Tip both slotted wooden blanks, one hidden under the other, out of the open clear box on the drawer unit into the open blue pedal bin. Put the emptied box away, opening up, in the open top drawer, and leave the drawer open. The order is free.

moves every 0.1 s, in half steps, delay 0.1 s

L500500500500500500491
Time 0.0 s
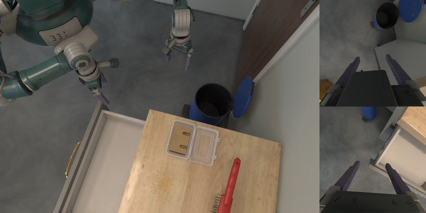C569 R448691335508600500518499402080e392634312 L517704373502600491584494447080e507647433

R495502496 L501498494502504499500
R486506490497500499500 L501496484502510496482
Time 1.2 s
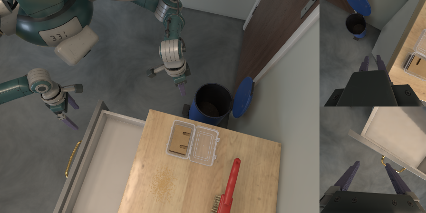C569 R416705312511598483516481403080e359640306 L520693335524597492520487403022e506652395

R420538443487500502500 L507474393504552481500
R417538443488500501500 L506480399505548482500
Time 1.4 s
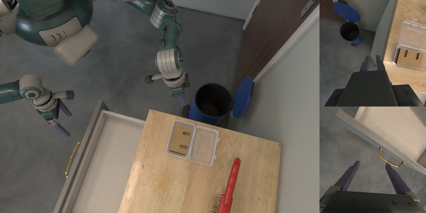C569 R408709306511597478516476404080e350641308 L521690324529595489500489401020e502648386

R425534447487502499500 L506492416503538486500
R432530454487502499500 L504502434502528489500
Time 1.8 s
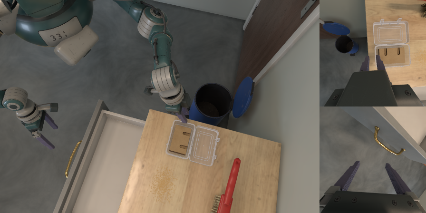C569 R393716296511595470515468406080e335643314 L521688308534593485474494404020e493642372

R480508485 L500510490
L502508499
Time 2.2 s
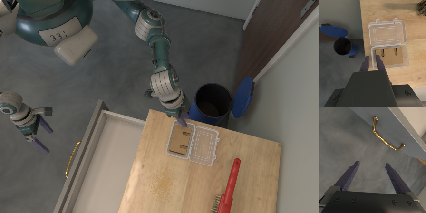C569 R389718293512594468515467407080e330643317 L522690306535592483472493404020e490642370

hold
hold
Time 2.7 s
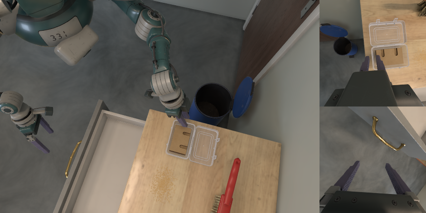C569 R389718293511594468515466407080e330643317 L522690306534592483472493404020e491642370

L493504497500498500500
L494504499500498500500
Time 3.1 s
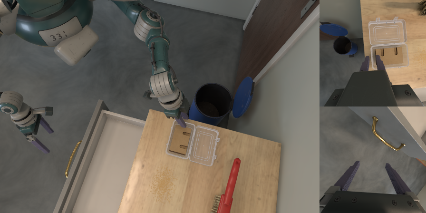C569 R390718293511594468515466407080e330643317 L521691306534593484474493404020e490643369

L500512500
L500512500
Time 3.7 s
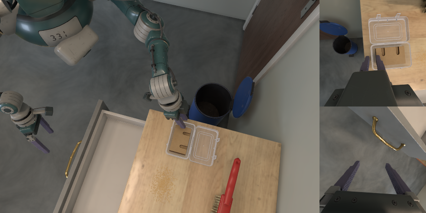C569 R390718293511594468515466407080e330643317 L520694306534593484474493404020e489644370

L500500500
hold
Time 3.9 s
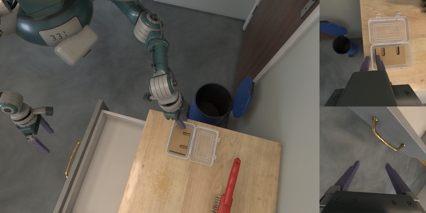C569 R390718293511594468515466407080e330643317 L520694306534593484474493404020e490645370

hold
hold
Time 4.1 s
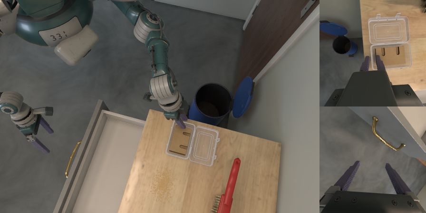C569 R389718293511594468515466407080e330643317 L520694306534593484474493404020e489644369

hold
hold
L500498500
L500498500500500500480
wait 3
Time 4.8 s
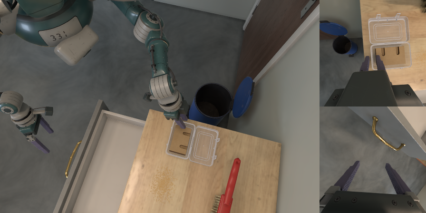C569 R390718293511594468515466407080e330643317 L520694306534593484474493404020e489644369

hold
hold
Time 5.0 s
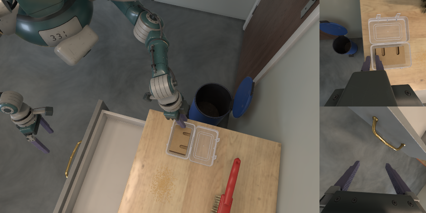C569 R390718293511594468515466407080e330643317 L520694306534593484474493404010e489644369

hold
hold
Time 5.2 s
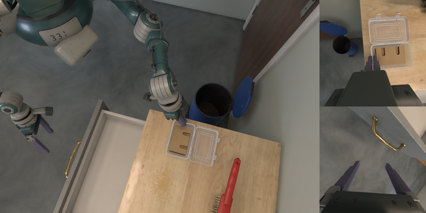C569 R390718293511594468515466407080e330643317 L520694306534593484474493404001e489644369

L501498502
L502492503
L505482507
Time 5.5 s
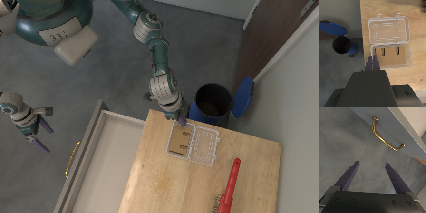C569 R389718293511594468515466407080e330643317 L520694306534593484474493404001e489644370

L508470512
L515460521501504497500
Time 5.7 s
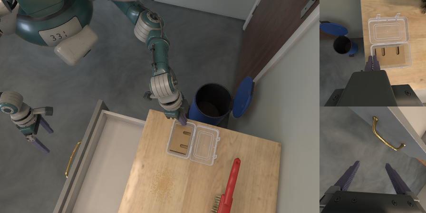C569 R389718293511594468515466407080e330643317 L521692306534593484474493404001e490644370

L524458539502508496500
L534462554504512495500
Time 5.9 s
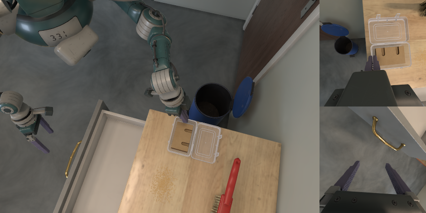C569 R389718293511594468515466407080e330643317 L522688308535592484473493404001e492643372

L543474570509516492500
L551486581512520489500
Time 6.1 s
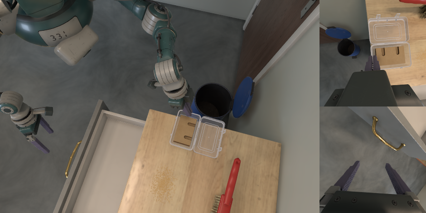C569 R389718293511594468515466407080e330643317 L525684314535592484469495405001e497642377

L557492590514524488500
L559494593514524488500
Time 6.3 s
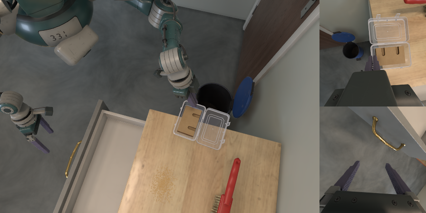C569 R389718293511594468515466407080e330643317 L530683322538591485462500407001e502643384

L557494594514524488500
L557496594514524488500
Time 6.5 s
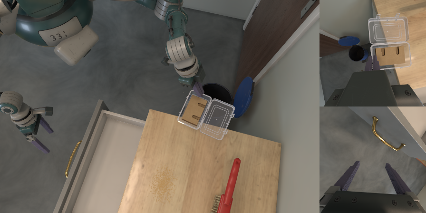C569 R389718293511594468515466407080e330643317 L536682331541590486454506411001e506644393

L559498593513526487500e520490593
L559502593515526487500e513484593
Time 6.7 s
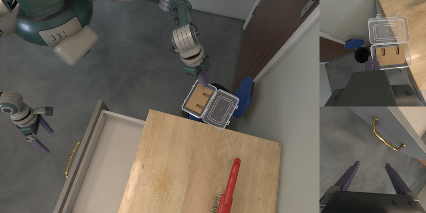C569 R389718293511594468515466407080e330643317 L542681341543589486447512416001e509644402

L558508591515526487500
L558512591515526487500
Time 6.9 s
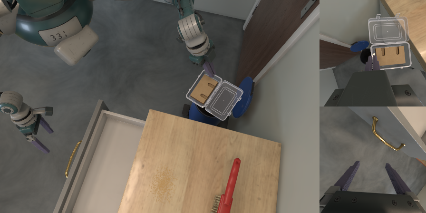C569 R389718293511594468515466407080e330643317 L548682351546588486440519422001e511642412

L557520590514526485500
L557524590516528484500
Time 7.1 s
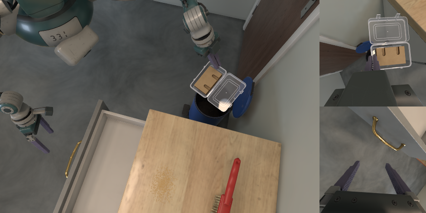C569 R389718293511594468515466407080e330643317 L554683360549586486434526430001e511641421

L557526590516530484500
L557526590516528484500
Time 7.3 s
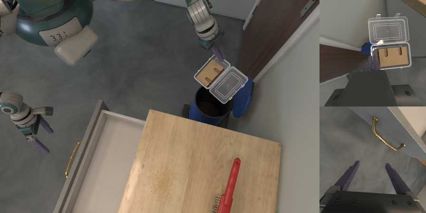C569 R389718293511594468515466407080e330643317 L560686369552584486429534438001e509640429

L557526590516528484500
L554526586517528486500
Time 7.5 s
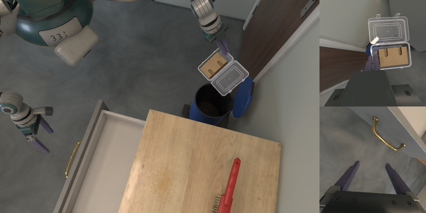C569 R389718293511594468515466407080e330643317 L566688378555582485425541448001e507637437

L549524578515526487500
L544520567512522489500
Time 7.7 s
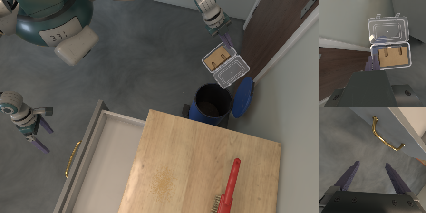C569 R389718293511594468515466407080e330643317 L571691387558580484423548458001e505635442

L531514549509516492500
L521508531505510494500
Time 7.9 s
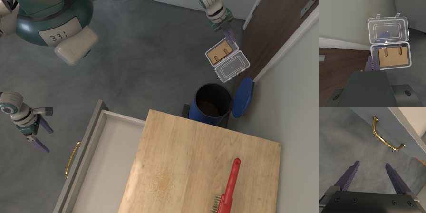C569 R389718293511594468515466407080e330643317 L576694395560578483421553467001e503633444

L510504515502506496500
hold
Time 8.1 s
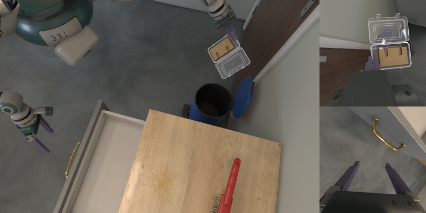C569 R389718293511594468515466407080e330643317 L578695398561577482422555472001e503633445

hold
hold
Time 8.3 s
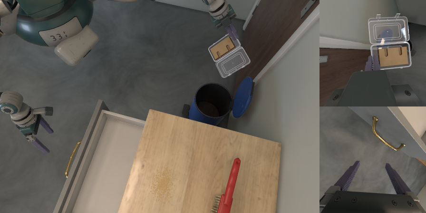C569 R389718293511594468515466407080e330643317 L579695399561577482422556473001e502633446

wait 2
L501498497
hold
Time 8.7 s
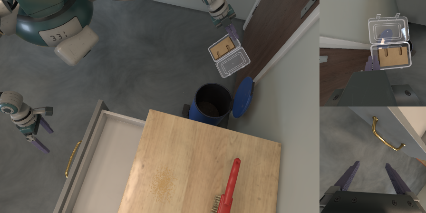C569 R389718293511594468515466407080e330643317 L579695399561577482422556473001e502633446

hold
hold
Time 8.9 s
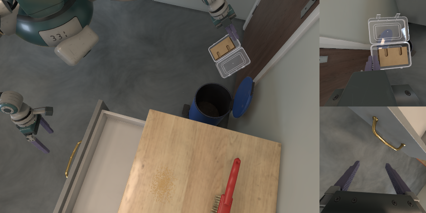C569 R389718293511594468515466407080e330643317 L579695399561577482422556473001e503633445

R500502500 L500502500
R500506500 L500506500
R500514500e500512500 L500514500e500514500
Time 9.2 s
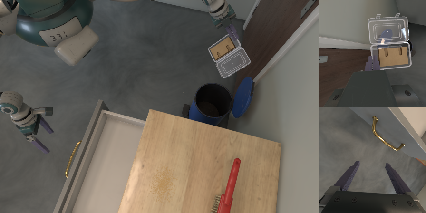C569 R389718293511594468515466407080e330643317 L579695399561577482422556473001e503633445

R500522500e500522500 L500520500e498524501
R500528500e500532500 L498528501e498532501
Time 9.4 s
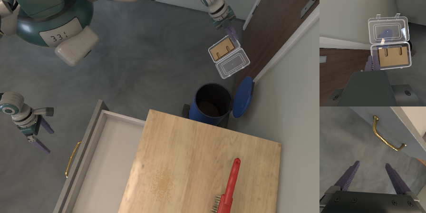C569 R389720293511594468515466407080e331644317 L579697399561577482422556473001e503634445

R500534500e500536500 L498534501e498536501
R500542500e500542500 L500542500e500542500
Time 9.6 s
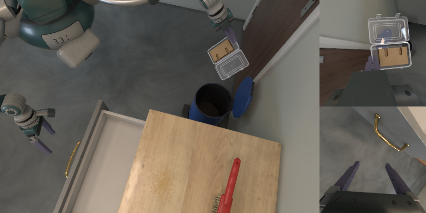C569 R389723293511594468515466407080e330647317 L579700399561577482422556473001e503637445

R500548500e500548500 L500546500e500546500
R500554500e502552499 L500552500e502550499
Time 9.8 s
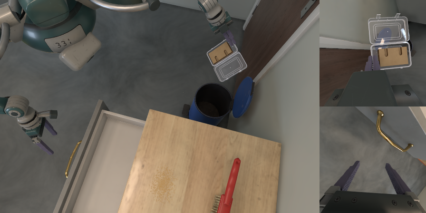C569 R389727293511594468515466407080e330651317 L579704399561577482422556473001e503641445

R501560502e502554499 L500558500e502552499
R503556501e502552499 L500556500e502552499
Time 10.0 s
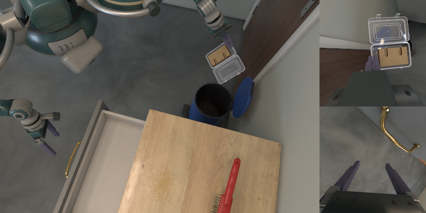C569 R389733293511594468515466407080e331657317 L579710399561577482422556473001e503646445

R502550499e500550500 L500552500e502548499
R500546500e500546500 L500546500e500546500
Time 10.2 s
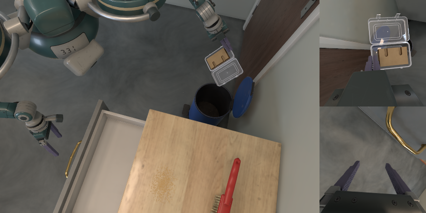C569 R390739293511594468515466407080e331662316 L579716399561577482422556473001e503652445

R500544500e500544500 L500544500e500546500
R500546500e500546500 L500542500e500546500
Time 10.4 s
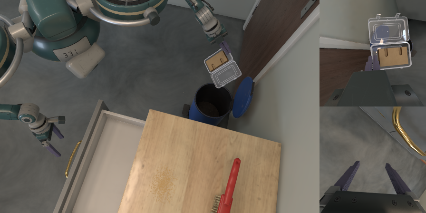C569 R389744293511594468515466407080e331667316 L579721399561577482422556473001e503656445

R500546500e500548500 L500544500e500546500
R500548500e500548500 L500546500e500548500
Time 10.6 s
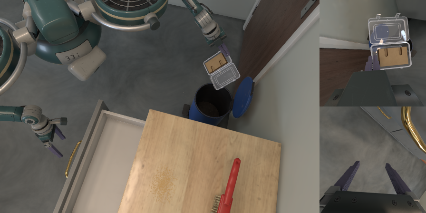C569 R389749293511594468515466407080e331672316 L579726399561577482422556473001e503661445

R501548502e500548500 L500548500e500550500
R500548500e500548500 L500548500e500548500
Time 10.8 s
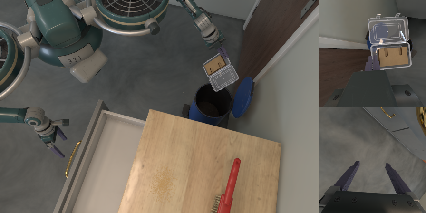C569 R389754293511594468515466407080e331677316 L579731399561577482422556473001e503666445

R500550500e500550500 L500548500e500548500
R500548500e500550500 L500548500e500548500
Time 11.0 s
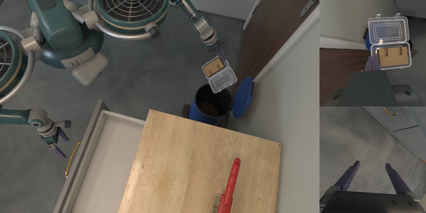C569 R389759293511594468515466407080e331682316 L579736399561577482422556473001e503671445

R502548499e500548500 L500548500e500548500
R502546499e500546500 L500544500e500546500
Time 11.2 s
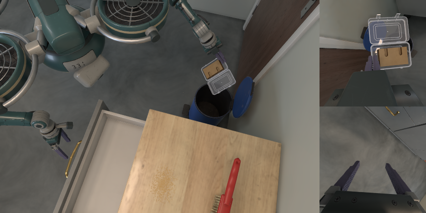C569 R389764293511594468515466407080e331687316 L579741399561577482422556473001e503676445

R500544500e500544500 L500542500e500544500
R501544502e500544500 L500544500e500544500
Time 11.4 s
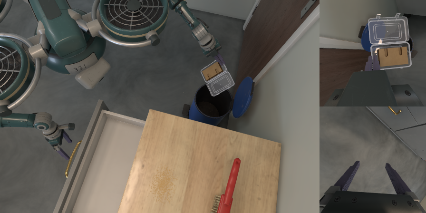C569 R389768293511594468515466407080e331692316 L579745399561577482422556473001e503681445

R500544500e500544500 L500544500e500544500
R500544500e500544500 L500544500e500544500
